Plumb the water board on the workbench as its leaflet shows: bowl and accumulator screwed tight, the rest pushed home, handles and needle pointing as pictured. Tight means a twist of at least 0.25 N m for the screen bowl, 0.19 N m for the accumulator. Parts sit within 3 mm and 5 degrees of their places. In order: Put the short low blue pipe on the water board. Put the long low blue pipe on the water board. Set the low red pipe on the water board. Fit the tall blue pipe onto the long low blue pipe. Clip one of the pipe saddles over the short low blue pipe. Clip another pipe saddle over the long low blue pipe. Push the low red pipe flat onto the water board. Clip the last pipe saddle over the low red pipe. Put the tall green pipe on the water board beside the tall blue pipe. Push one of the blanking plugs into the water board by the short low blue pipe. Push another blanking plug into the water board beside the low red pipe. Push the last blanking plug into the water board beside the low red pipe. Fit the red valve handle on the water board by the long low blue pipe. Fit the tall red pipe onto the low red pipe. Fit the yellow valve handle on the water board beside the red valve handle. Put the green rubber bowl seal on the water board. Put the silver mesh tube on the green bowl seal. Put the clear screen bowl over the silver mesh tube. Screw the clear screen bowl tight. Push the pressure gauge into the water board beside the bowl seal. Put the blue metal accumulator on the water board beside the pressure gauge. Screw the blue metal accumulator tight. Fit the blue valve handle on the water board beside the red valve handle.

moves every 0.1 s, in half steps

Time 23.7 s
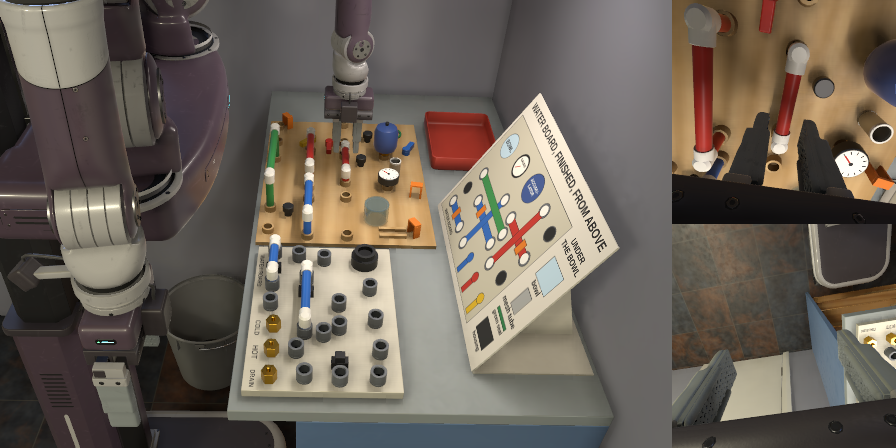C539 R457646363500600500498500600094e455521378 L518687545500600500600500501029e508561539

L502502516
hold
L500498502500500500500
hold
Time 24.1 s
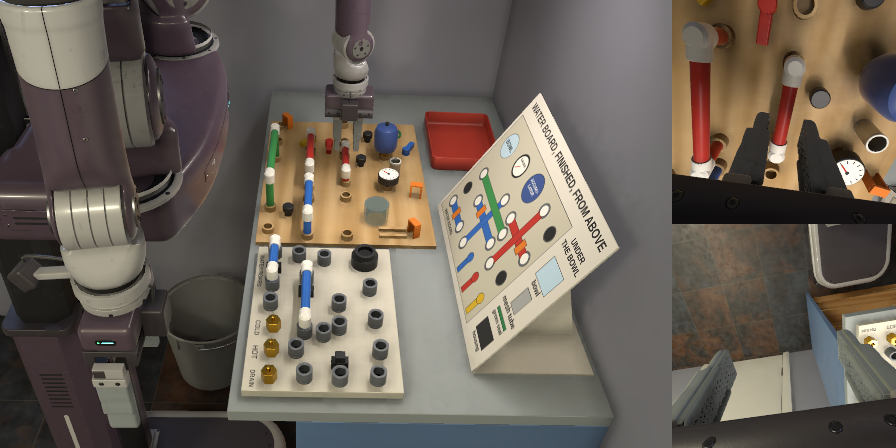C539 R457646363500600500498500600094e455521378 L518687547500600500600500501029e508561540

hold
L498504494500500500506
L498510488
L498522490
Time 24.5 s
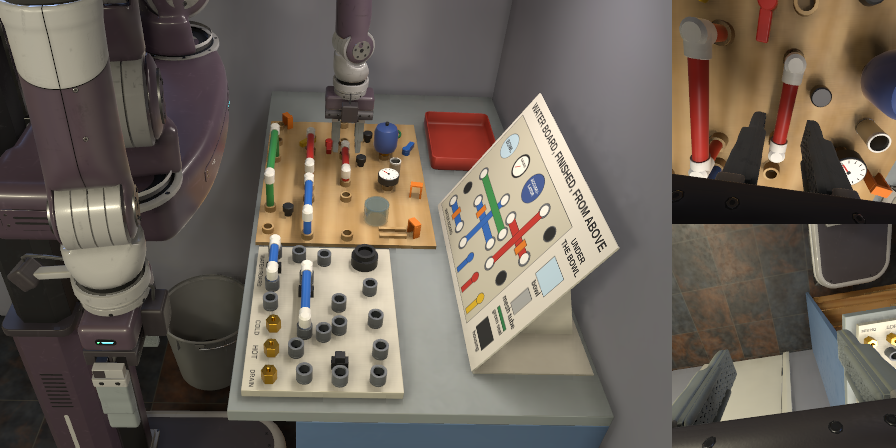C539 R457646363500600500498500600094e455521378 L518688545500600500600500501035e508562540

L500530496
L498528498
L498520500
L498512500
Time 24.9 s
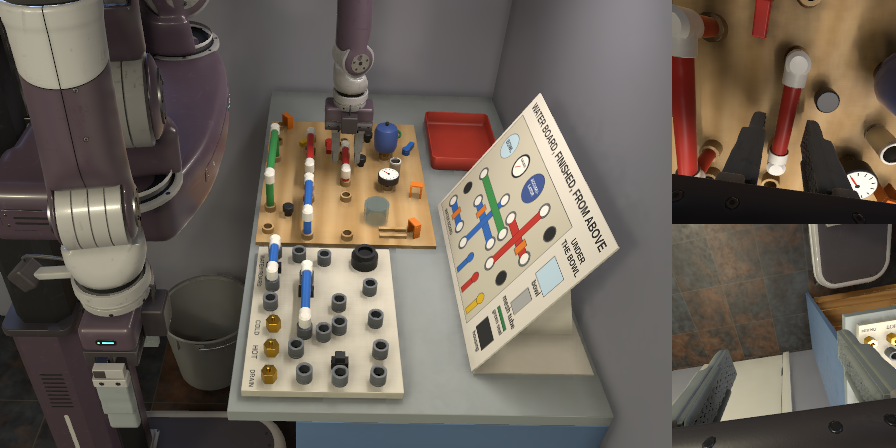C539 R457646363500600500498500600094e455521378 L518694545500600500600500501035e509568540

L498506500
hold
hold
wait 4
L498498498
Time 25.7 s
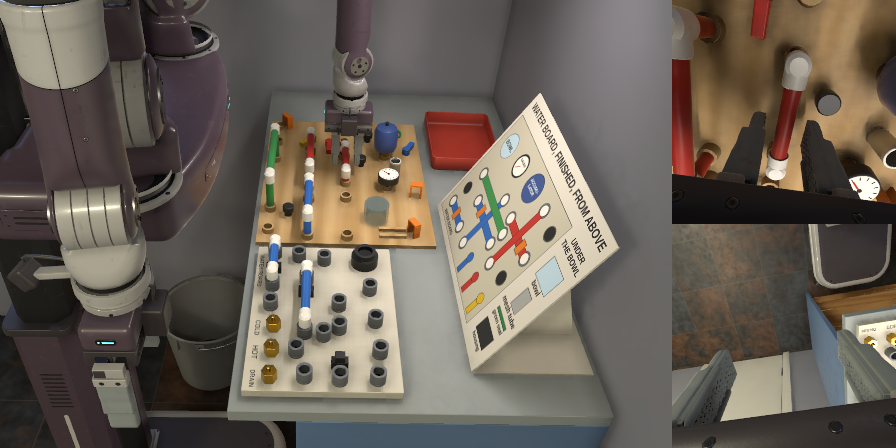C539 R457646363500600500498500600094e455521378 L518695545500600500600500501035e509569540

hold
hold
hold
L500498500500500500465
hold
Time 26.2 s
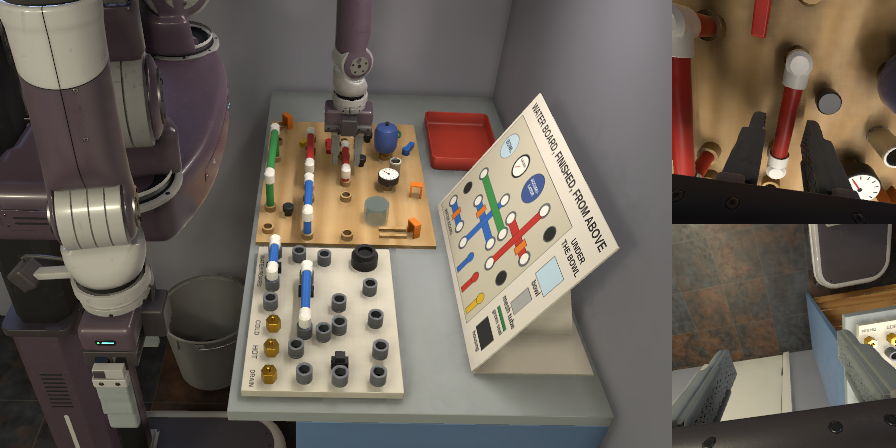C539 R457646363500600500498500600094e455521378 L518695545500600500600500501035e509569540

hold
hold
L498486500
L498462502
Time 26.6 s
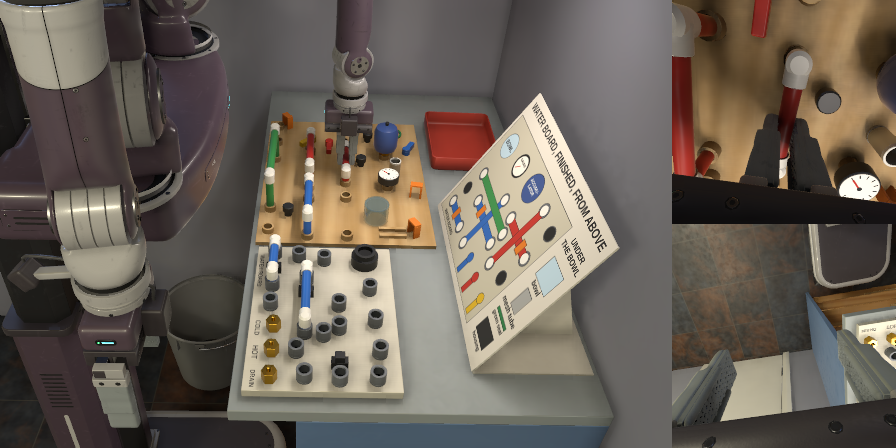C539 R457646363500600500498500600094e455521378 L518694545500600500600500501014e509568540

L498446482
L497446450
L495458414
L493474386
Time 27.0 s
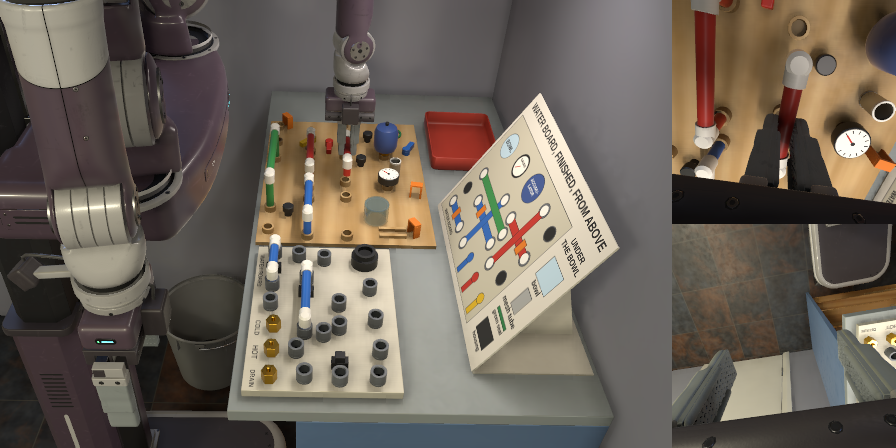C539 R457646363500600500498500600094e455521378 L518683535500600500600500501014e509557531

L491486370
L489490368
L491490370
L495488370
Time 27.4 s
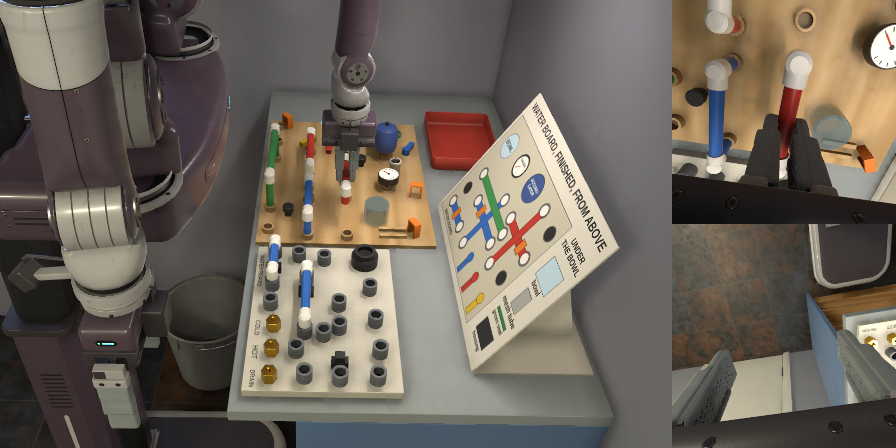C539 R457646363500600500498500600094e455521378 L517681510500600501600500501014e512554507

L493490370
L495492370
L497496370
L499496368
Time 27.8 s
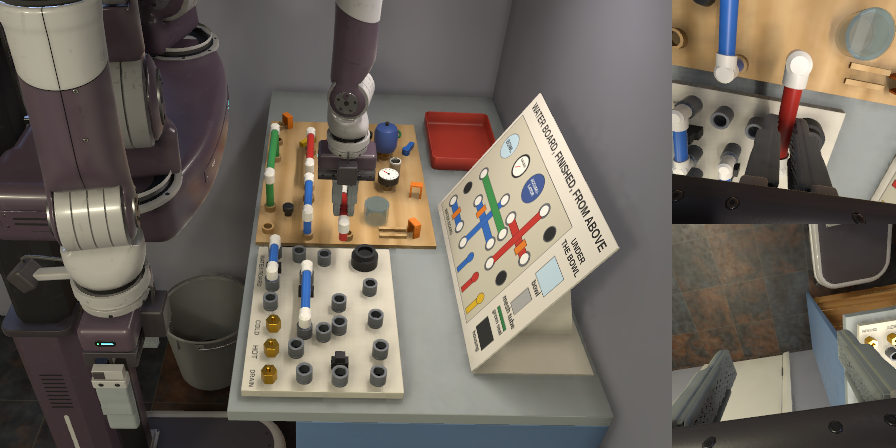C539 R457646363500600500498500600094e455521378 L516680482500600500600500501014e508554482

L501496368500500500500
L499496366
L495500368
L495502368
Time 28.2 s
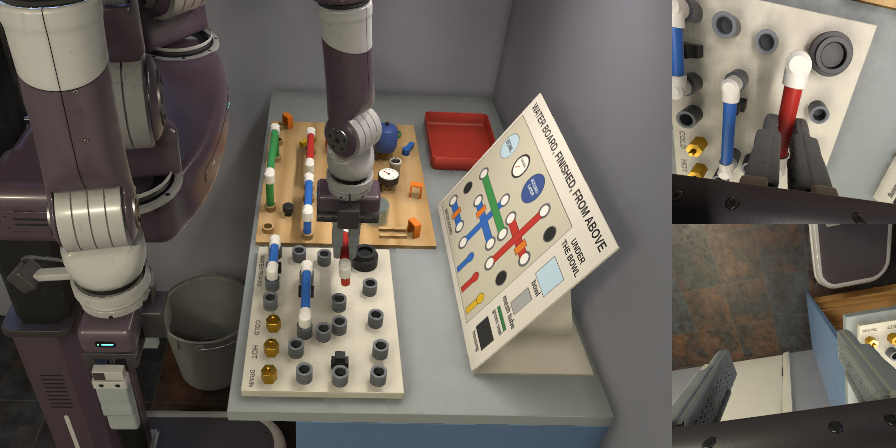C539 R457646362500600500498500600094e455521378 L516679451500600501600500501014e500556462

L495506370
L493510374498500500500
L495516392
L497522416
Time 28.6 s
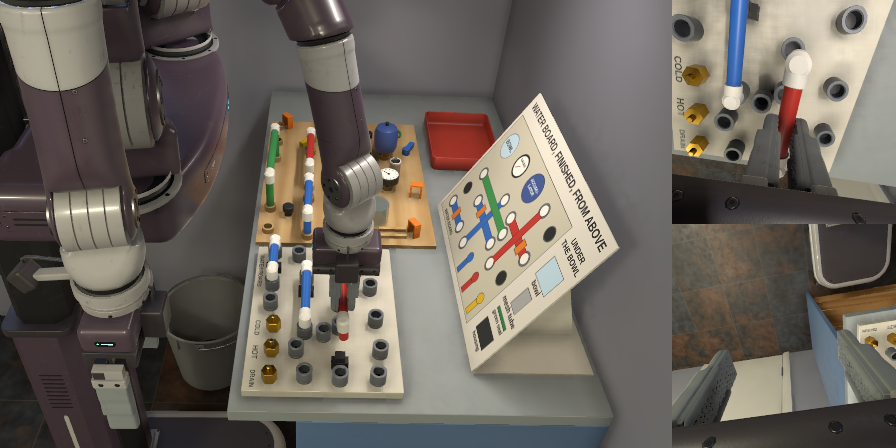C539 R457646363500600500498500600094e455521378 L515682425500600501600500501014e494563449

L497522444
L496516468
L498510488
hold
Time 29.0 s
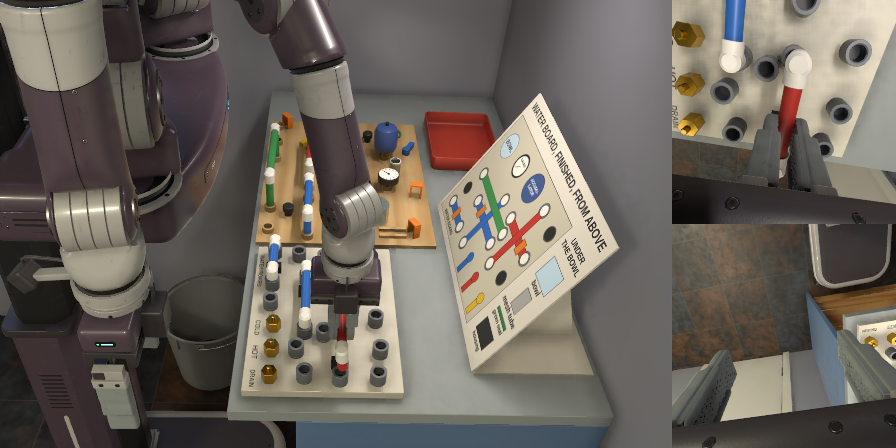C539 R457646363500600500498500600094e455521378 L515685416500600500600500501014e493569445

hold
hold
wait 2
L498502500
L496504498
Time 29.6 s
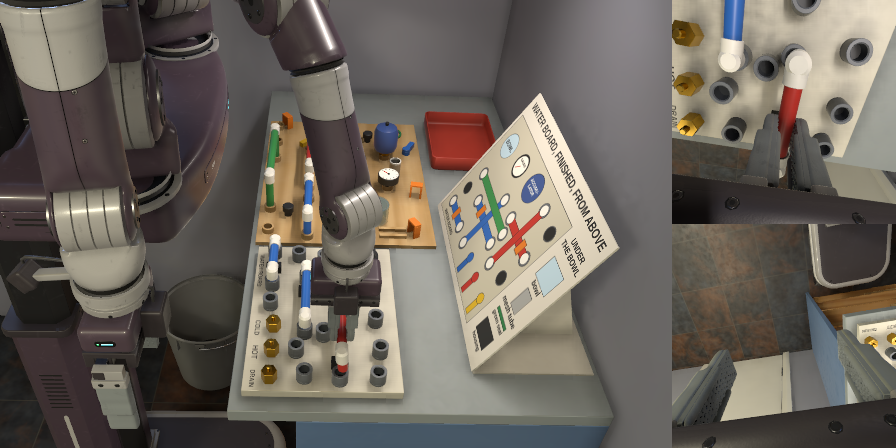C539 R457646363500600500498500600094e455521378 L515686416500600500600500501014e493570445

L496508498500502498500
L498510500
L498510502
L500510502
